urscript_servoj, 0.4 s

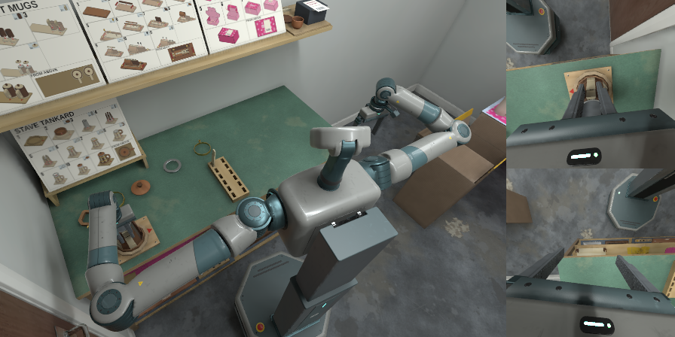R joints 51 89 -24 136 -71 109 -130, 336 -447 296, 0 0 -100, 0 100 0, 128. L joints 98 107 -99 113 88 -88 17, 320 653 143, 1 -1 -100, -19 98 -1, 29. Torso joints 752. Base. Camera -314 458 1226, 55 -29 -78, -41 -91 6
servoj([0.8888, 1.5466, -0.4235, 2.3652, -1.2369, 1.9018, -2.2763]) # right
rq_move(0) # right
servoj([1.7098, 1.8659, -1.7363, 1.9662, 1.5321, -1.5444, 0.2899]) # left
rq_move(197) # left
set_torso([0.752])
set_base([0.000, 0.000, 0.0000])

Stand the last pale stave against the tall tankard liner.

servoj([0.8856, 1.5496, -0.4263, 2.3660, -1.2400, 1.8962, -2.2788]) # right
servoj([1.7738, 1.8536, -1.6704, 1.9941, 1.5609, -1.6670, 0.2937]) # left
set_torso([0.754])
set_base([0.000, 0.000, 0.0001])
